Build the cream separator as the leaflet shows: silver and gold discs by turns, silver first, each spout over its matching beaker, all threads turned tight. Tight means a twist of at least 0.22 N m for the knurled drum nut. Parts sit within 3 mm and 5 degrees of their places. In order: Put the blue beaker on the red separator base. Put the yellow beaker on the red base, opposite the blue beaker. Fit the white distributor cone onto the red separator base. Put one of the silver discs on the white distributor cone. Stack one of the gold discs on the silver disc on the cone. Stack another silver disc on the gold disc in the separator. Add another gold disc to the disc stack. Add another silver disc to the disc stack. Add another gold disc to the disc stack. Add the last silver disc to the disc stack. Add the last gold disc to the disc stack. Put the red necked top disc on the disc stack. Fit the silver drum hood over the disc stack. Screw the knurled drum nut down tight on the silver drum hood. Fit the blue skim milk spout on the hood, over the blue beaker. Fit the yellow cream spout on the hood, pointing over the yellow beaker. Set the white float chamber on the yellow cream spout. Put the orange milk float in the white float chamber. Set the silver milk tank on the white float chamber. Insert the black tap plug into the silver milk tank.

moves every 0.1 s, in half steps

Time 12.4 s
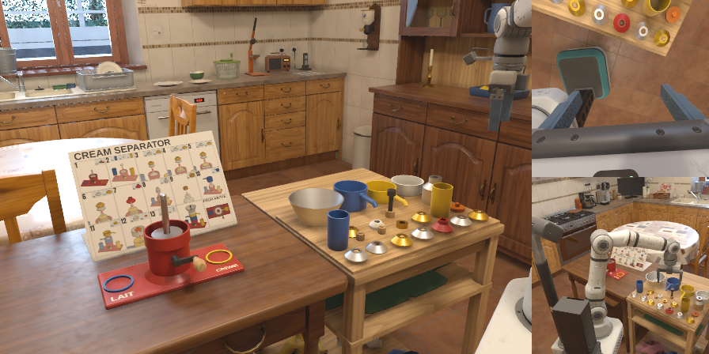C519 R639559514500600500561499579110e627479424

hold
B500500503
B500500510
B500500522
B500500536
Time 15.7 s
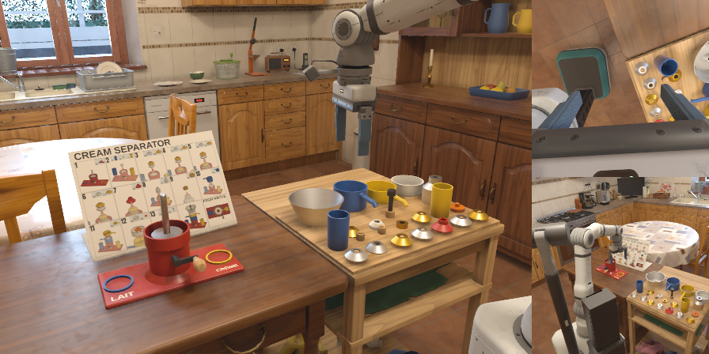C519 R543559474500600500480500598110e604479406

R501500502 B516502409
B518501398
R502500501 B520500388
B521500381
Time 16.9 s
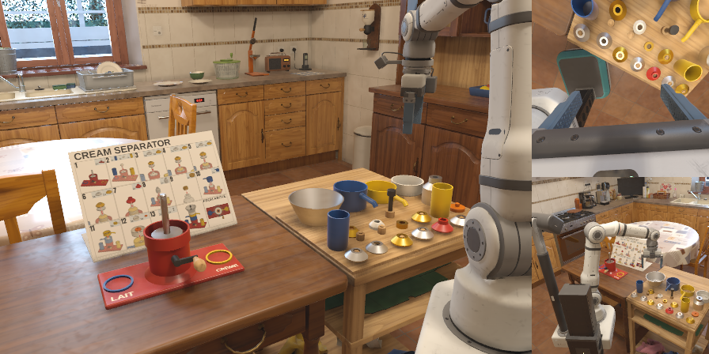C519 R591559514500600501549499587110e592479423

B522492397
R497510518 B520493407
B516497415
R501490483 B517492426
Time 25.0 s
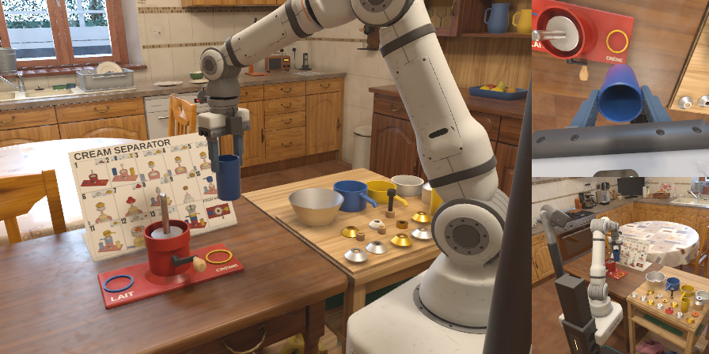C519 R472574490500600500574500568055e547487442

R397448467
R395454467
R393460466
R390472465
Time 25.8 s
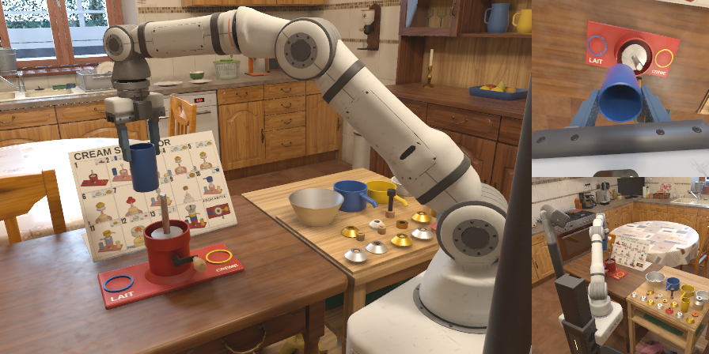C519 R428565476500600500574500567055e515509444

R416574476
R434594481
R450604485
R466610489
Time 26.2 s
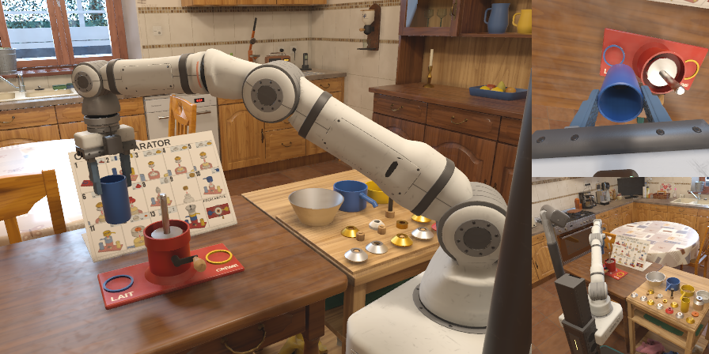C519 R413583472500600500574500568055e502526444

R477612492
R487612498
R493602498
R498580499
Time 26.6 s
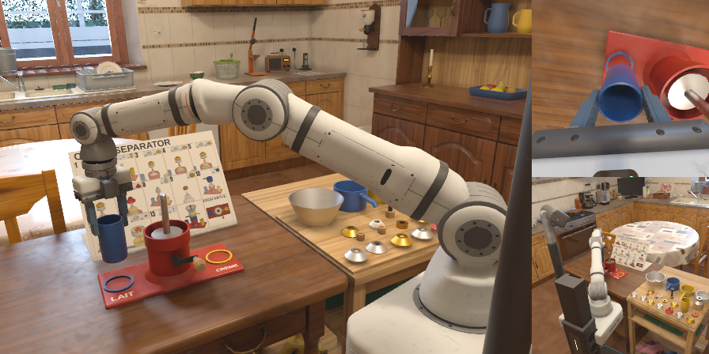C519 R410606471500600500574500568055e498533444

R500556500
R501528502
hold
R502498499
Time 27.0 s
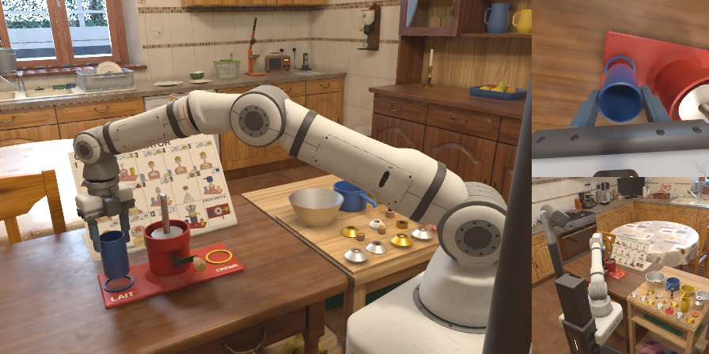C519 R410613471500600500574500568055e497535444

hold
hold
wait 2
R496504501
R492512502
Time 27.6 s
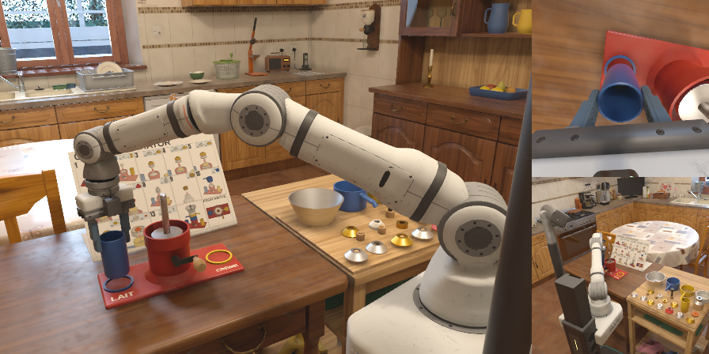C519 R410613471500600500574500568055e497535444

R494520502
R498524501
R500520500
R502516499
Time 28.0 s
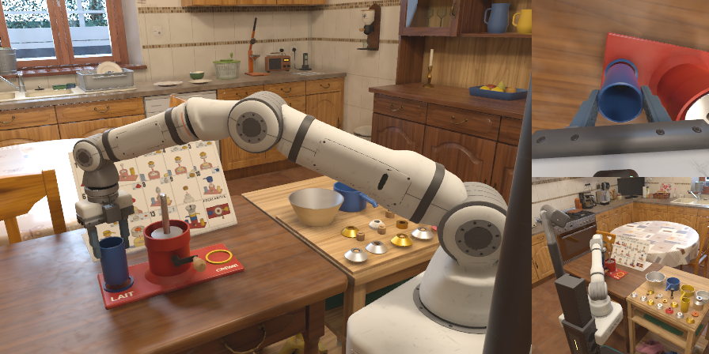C519 R409617471500600500574500568055e496538445

R502512499
R502512499
R500510500
R500510500
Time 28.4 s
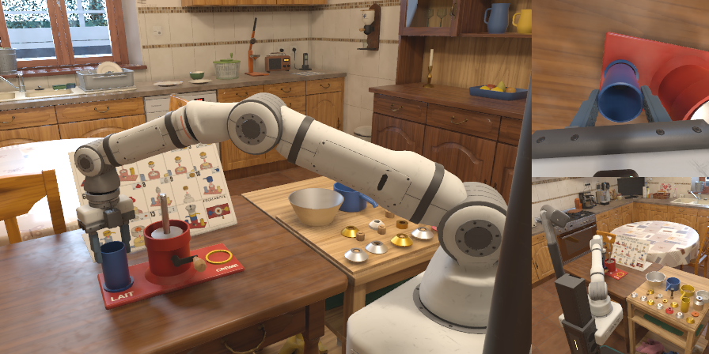C519 R409621471500600500574500568055e496539445

hold
hold
hold
R500500500500500500511
hold
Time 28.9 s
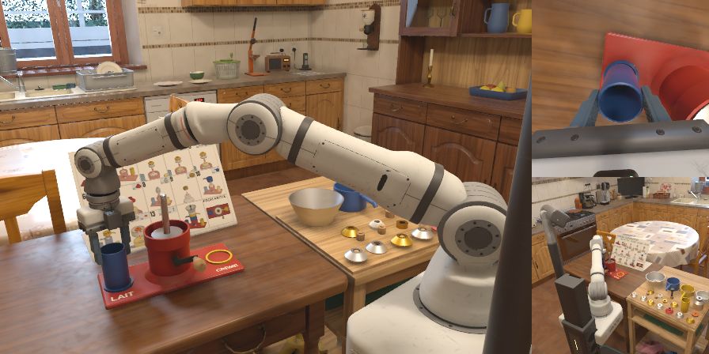C519 R409621471500600500574500568055e496539445

hold
hold
hold
hold
R500484500
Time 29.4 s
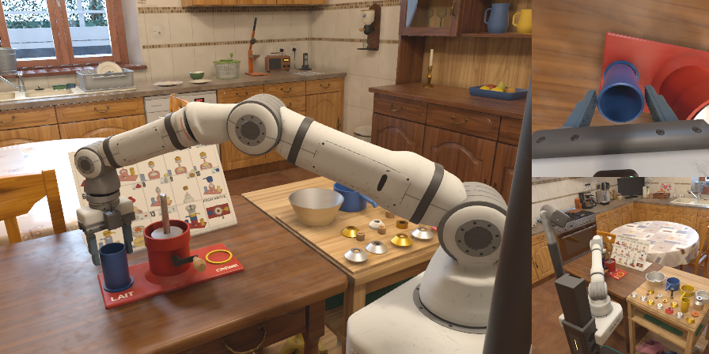C519 R409621471500600500574500568066e496539445

R502456499
R505422503
R512398505
R524388510
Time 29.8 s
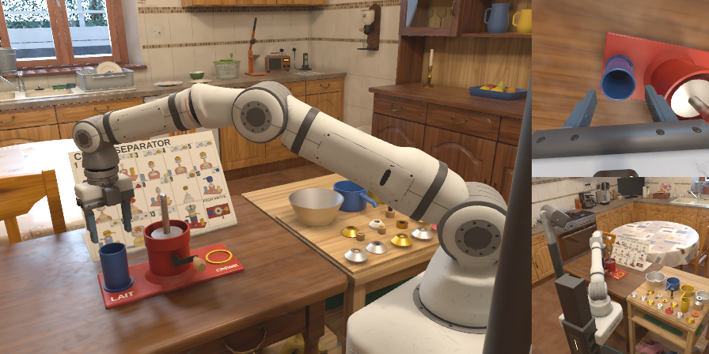C519 R410608472500600500574500568066e498533444

R537388514
R554396520
R568408527
R582422533
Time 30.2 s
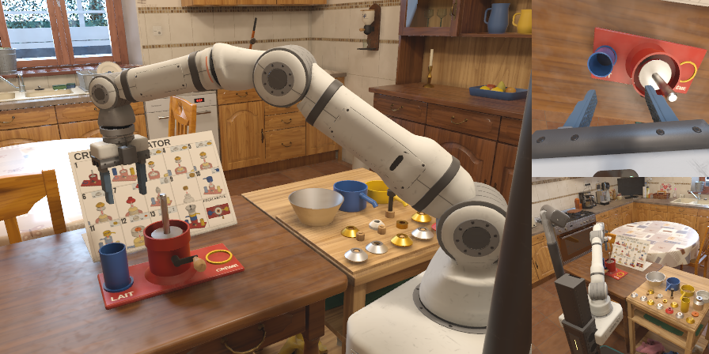C519 R420586476499600500574500568066e508518445

R594438538499498498500
R601454540499498498506
R605470541
R610482544500498500500
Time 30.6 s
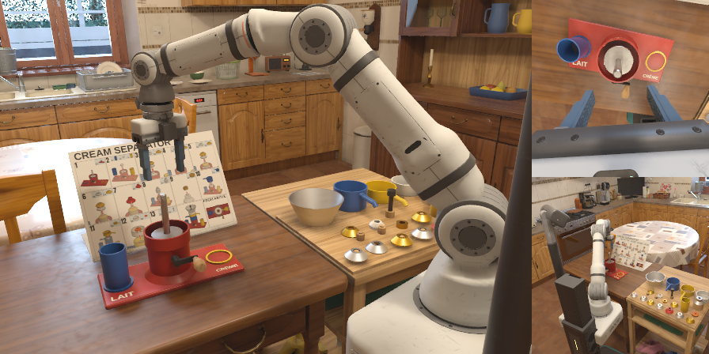C519 R443576485500600500573500568072e524502446

R613490545
R611498546
R608506544
R608512544
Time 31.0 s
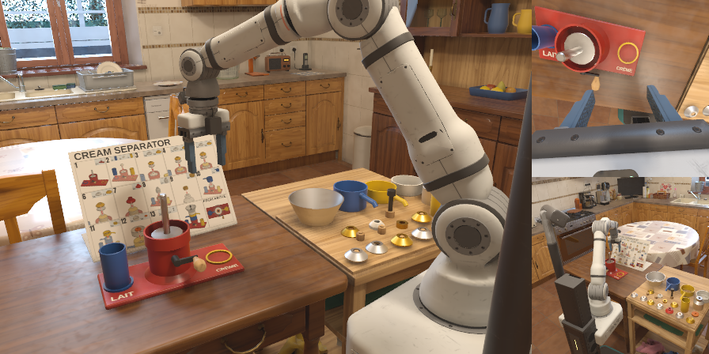C519 R466576494499600500572501569072e540491446

R610516544
R610518544499498498500
R608520544
R608520544
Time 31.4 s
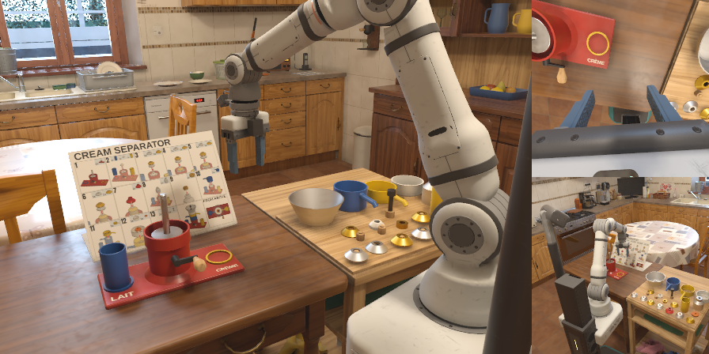C519 R488580503500600499572501570072e552486446

R608520544502498499500
R608520542
R608520542
R608522544
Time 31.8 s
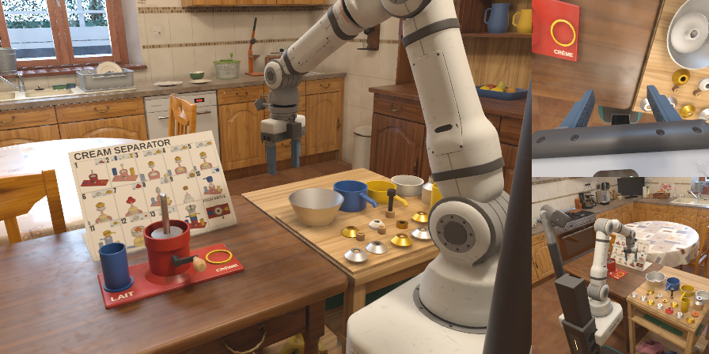C519 R511584512500600500571500570072e562483446

R608522544
R608522544500498500500
R608520544
R608520544
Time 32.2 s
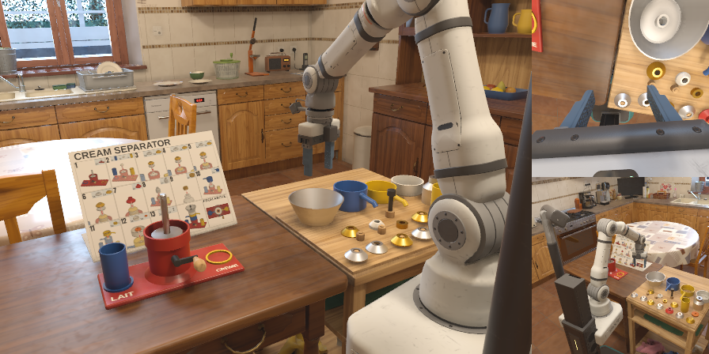C519 R531588520499600500570501571072e569483449

R608520544
R608522544501498498500
R609522546
R608522544
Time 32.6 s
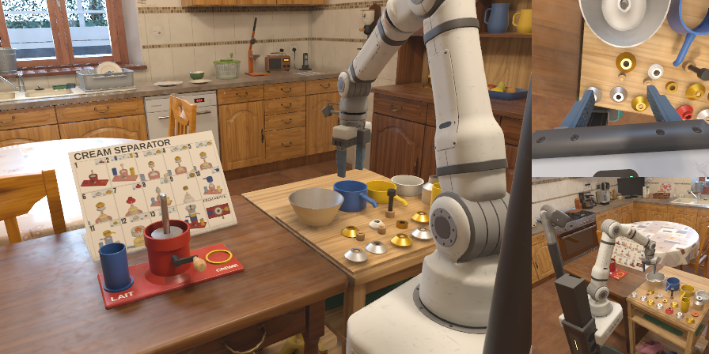C519 R553593529500600500570500572072e575483453

R608522544
R609520546
R609520546500498500500
R606520545
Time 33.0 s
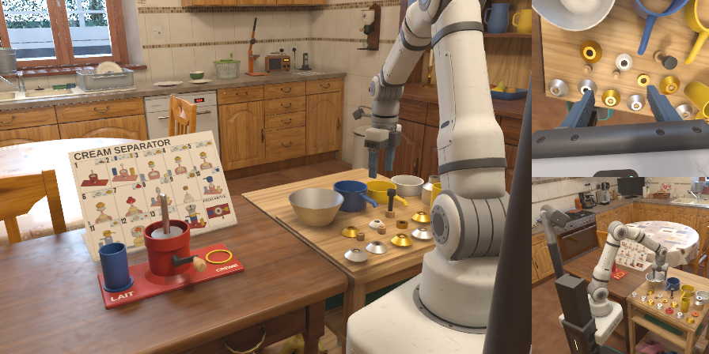C519 R579598539499600500569501572072e581486461

R608522544
R608522544
R609522546501498498500
R607520547
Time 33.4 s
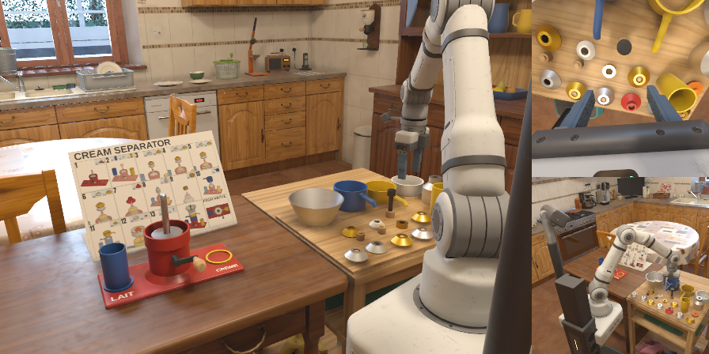C519 R601602548500600500568500573072e590491470

R608520544
R606520543
R599520541
R580522533500498500500
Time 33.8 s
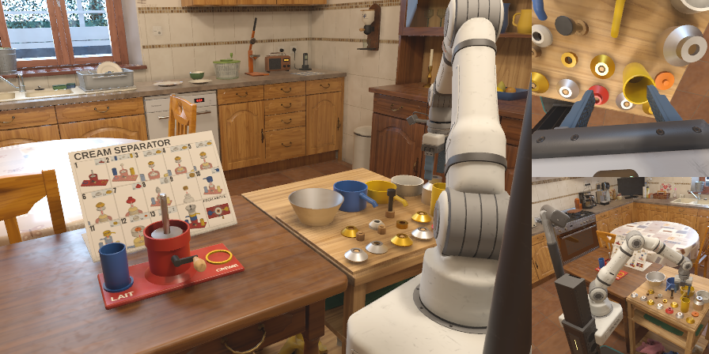C519 R622607557500600500568500573072e600498479

R552528523
R526524511
R509512504
R502502501
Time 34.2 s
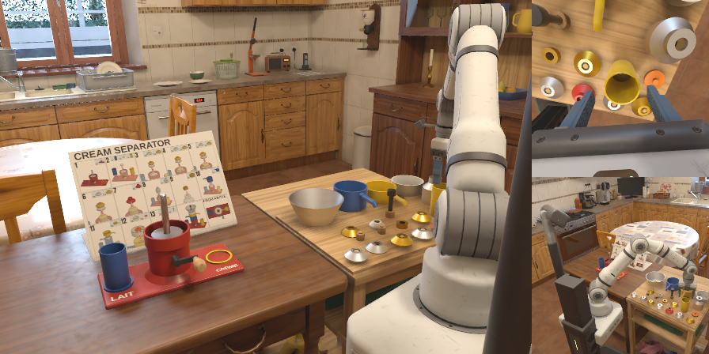C519 R628610559500600500568500574072e604502483

hold
hold
hold
R504516499
R506534498
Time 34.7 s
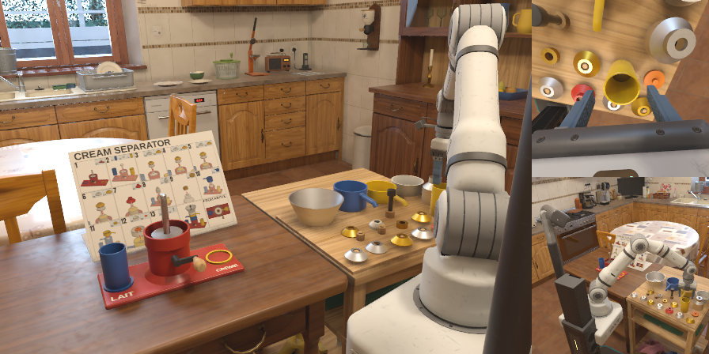C519 R628611559500600500568500574072e604503483

R506546498
R502544499
R500534500
R500524500
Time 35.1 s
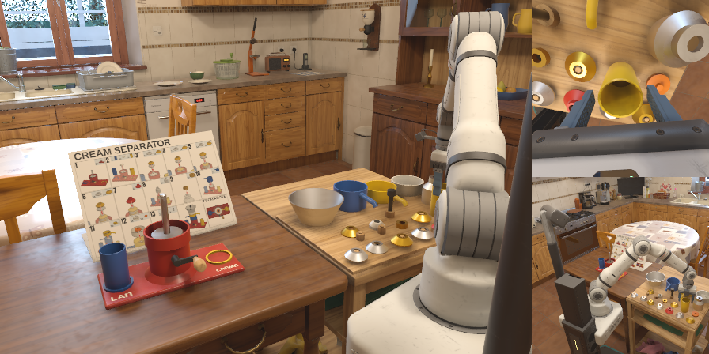C519 R628620559500600500568500574072e606506487

R500512500
hold
hold
R500500500499500498494
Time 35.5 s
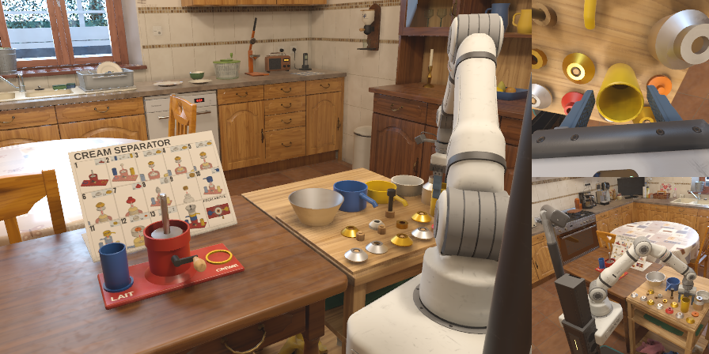C519 R628622559500600500568500574072e606507487

hold
R500500500500500500494
hold
R500500500500500500494
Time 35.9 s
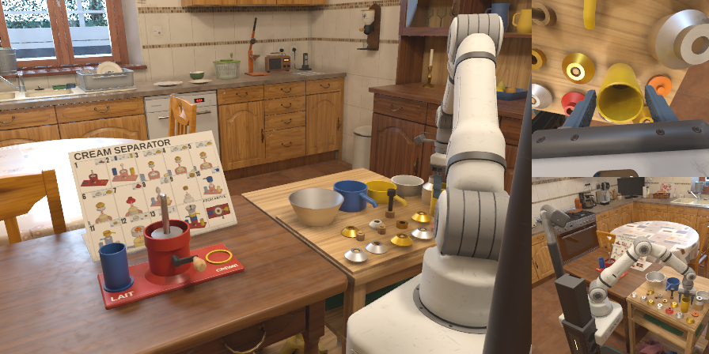C519 R628622559500600500568500574066e606507487

hold
R500498500500500500494
R502498499500500500494
hold
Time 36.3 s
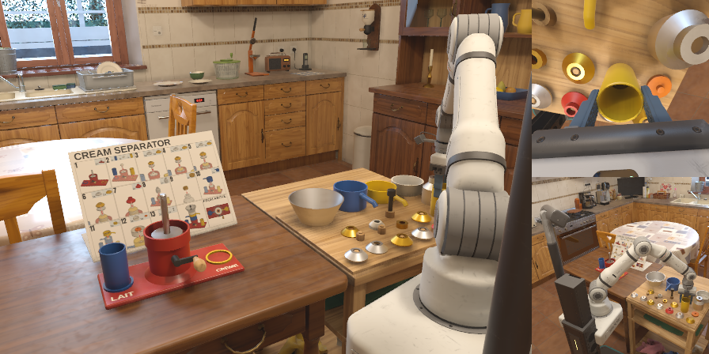C519 R628622559501600500568500574056e606507487

R500500500500500500494
hold
R500500500500500500494
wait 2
R496472499
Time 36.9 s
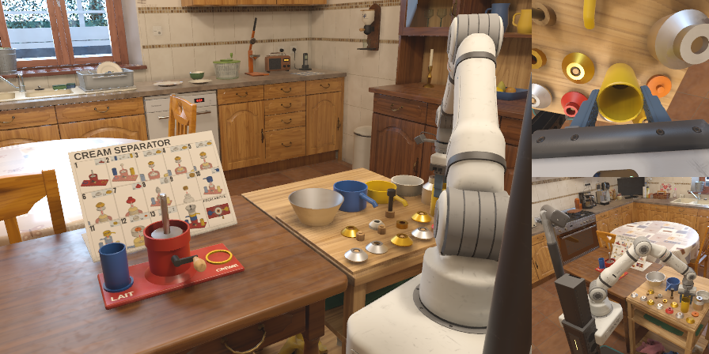C519 R629622559501600500568500574055e606507487

R489444497500498500500
R470418488500494500500
R446414478500488500500
R423424472500484500500
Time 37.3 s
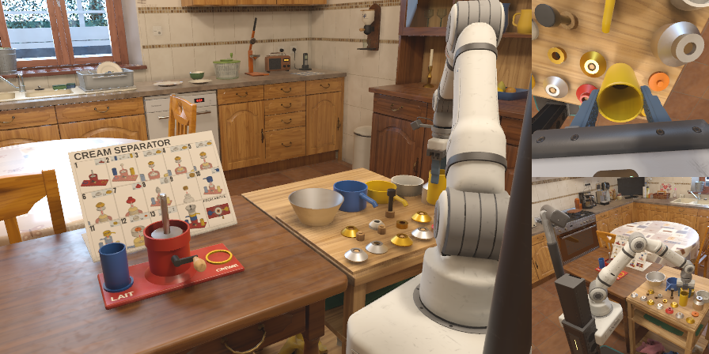C519 R623608557501600500565499576055e601499480

R407442466500480500500
R398462462500478500500
R393474460499476502500
R391484460499476502500
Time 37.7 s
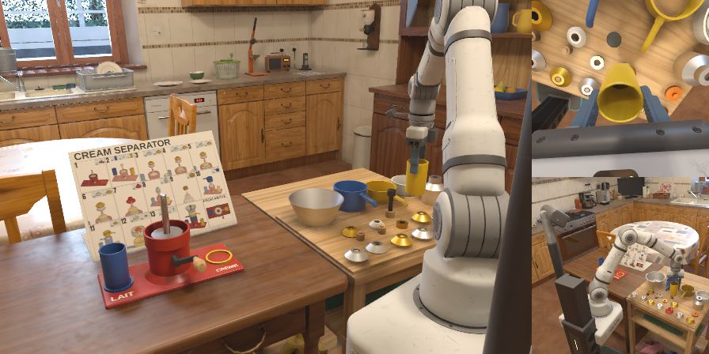C519 R602599549501600500552499585055e591491470

R391490460500478500500
R391496460500478500500
R390500458500476500500
R391506460499476502500
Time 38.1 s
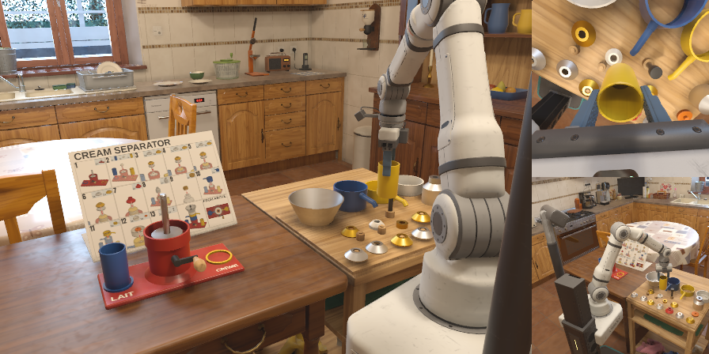C519 R579597541501600501537499593055e582487463

R391508460499476502500
R391508460499476502500
R391508460500476500500
R391508460500476500500
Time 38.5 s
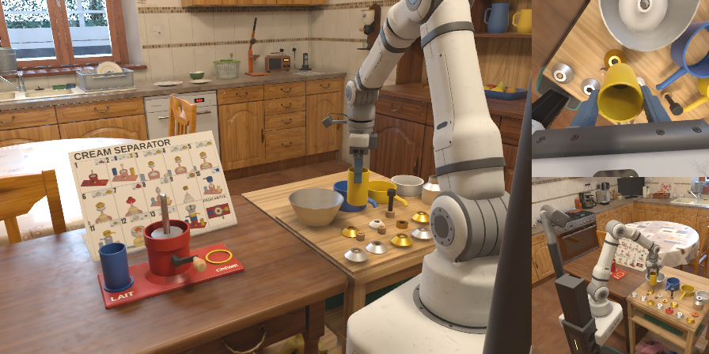C519 R557599533501600500521500598055e574486459

R391510460500476500500
R391510460501476502500
R391510460499478502500
R391510460499478502500
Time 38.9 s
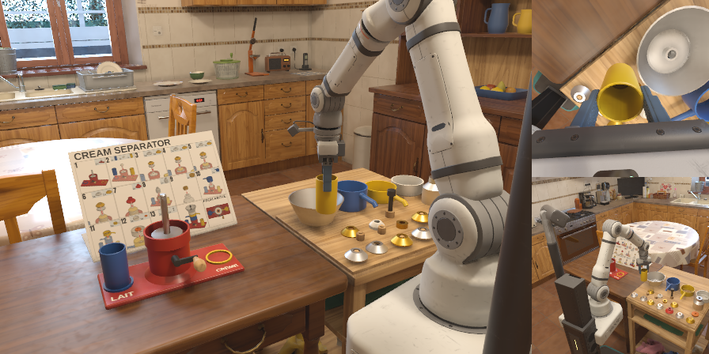C519 R534601525501600500504500600055e566486457

R391510460500476500500
R391510460500476500500
R391510460501476502500
R392508462499476502500
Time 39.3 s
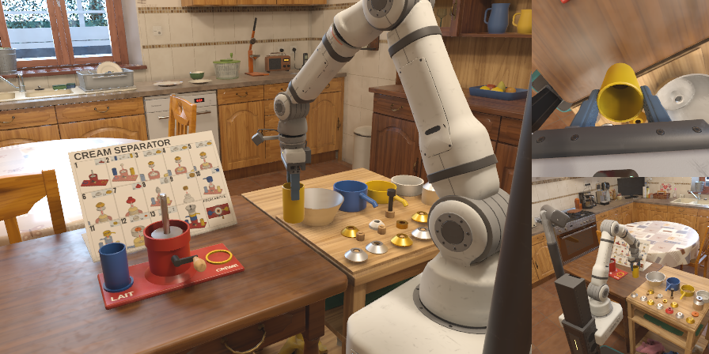C519 R511604517501600501487499599055e556489456

R391508460499476502500
R391508460500478500500
R391510460500478500500
R391514460501476502500
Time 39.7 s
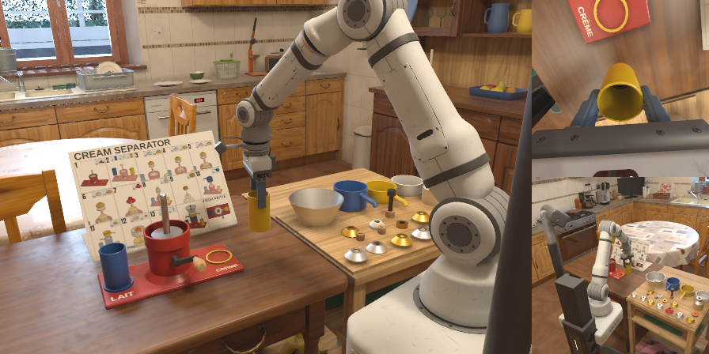C519 R489605508501600500471500596055e544493456

R393518462499476502500
R403528465499480502500
R417538470500482500500
R445544480500488500500
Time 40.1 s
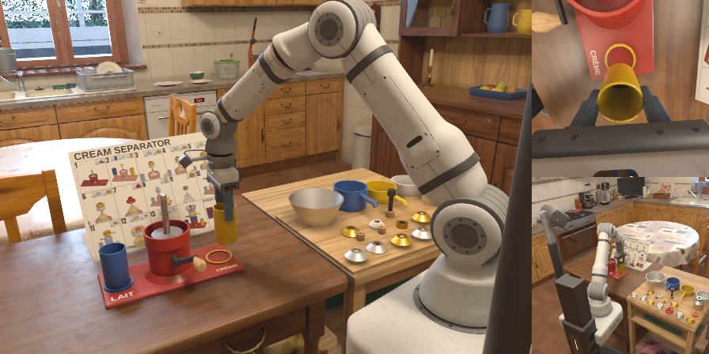C519 R469611501501600500457500590055e532500456

R473542491501494502500
R493526498
hold
R500498500500500500500
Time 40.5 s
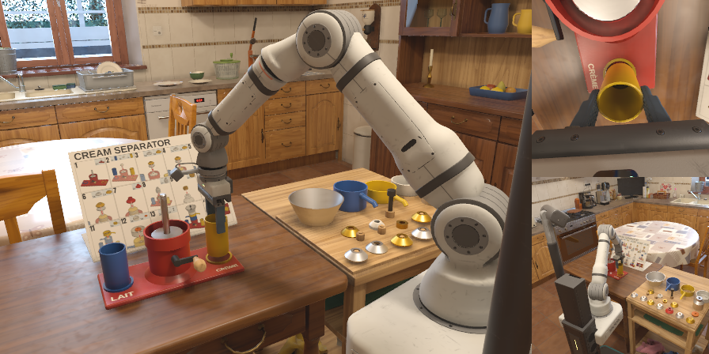C519 R465617500500600500454499589055e528504457

R502498499
hold
hold
R502502499
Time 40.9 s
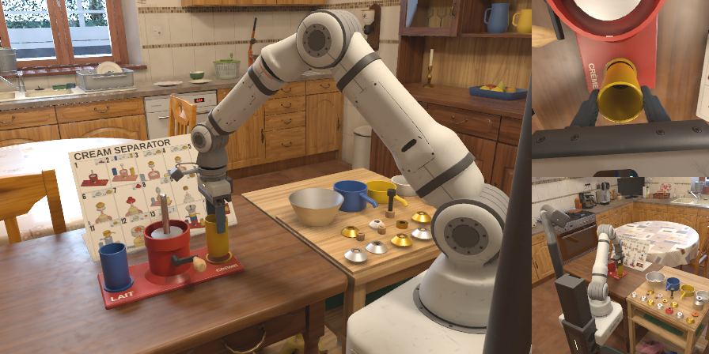C519 R465617500500600500454500589055e528504457

R502506499
R502510499
R501510498
R502512499
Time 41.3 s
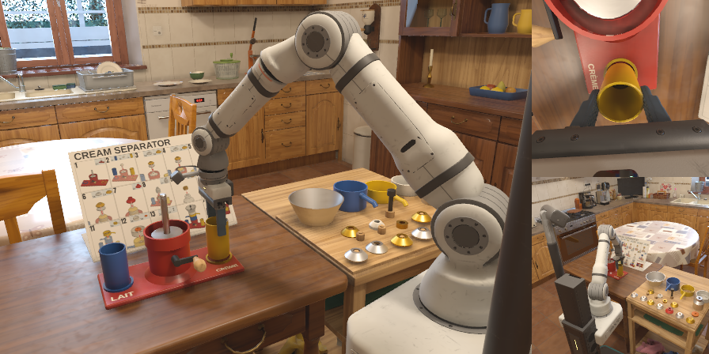C519 R465619500500600500454500589055e527504457

R500512500
R500512500
R500508500
hold
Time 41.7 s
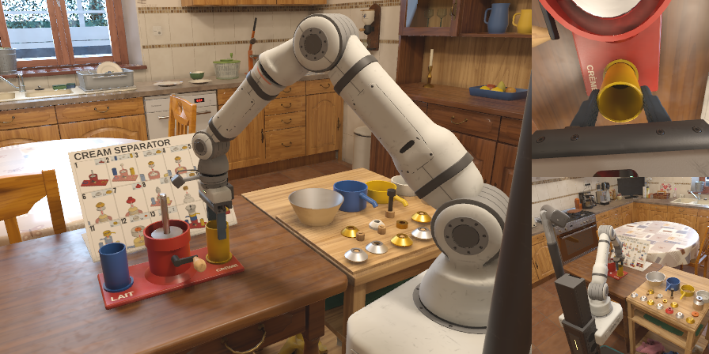C519 R465621500500600500454500589055e526505458

R500500500
hold
hold
R500500500500500500511
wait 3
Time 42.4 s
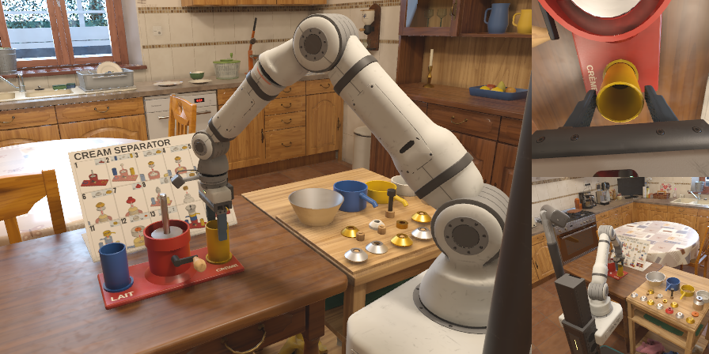C519 R465621500500600500454500589066e526505458

R500486500
R500462500
R511440503502498499500
R532432510501494498500
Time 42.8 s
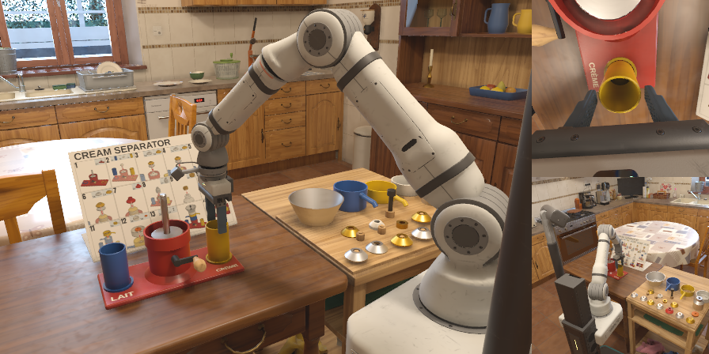C519 R466615500500600501454499589066e529502456

R560446520502490493500
R586474534506486490500
R603498539507482488500
R607508540509480487500
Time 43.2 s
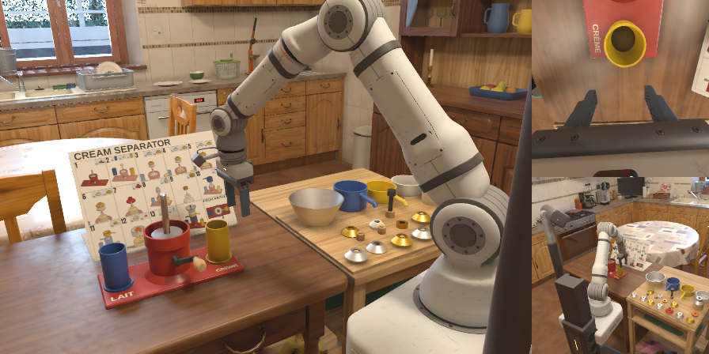C519 R479608505505600504447499585066e538496455

R607512540509480487494
R607512540509482487500
R607512540509482487494
R605512541511480488500
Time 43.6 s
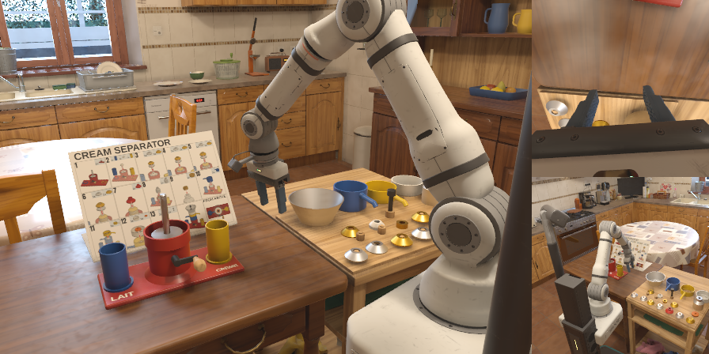C519 R501610513512599510436500577061e546492457

R605512541511480488496
R605512541511482488500
R605512541511482488500
R605512541512480490500
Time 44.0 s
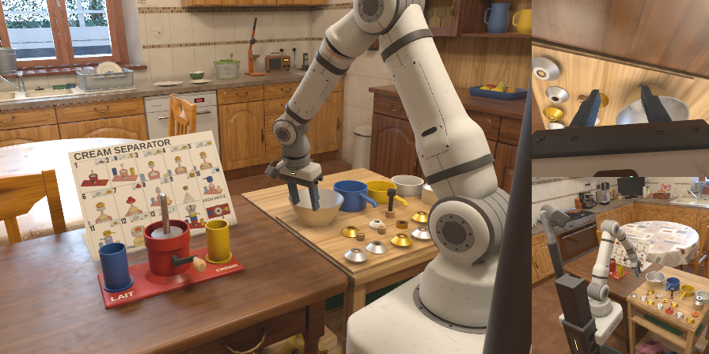C519 R523613521518596520426500567056e554490458

R605512541512480490500
R606512543512482490500
R604512543512482490500
R604510543512482492500
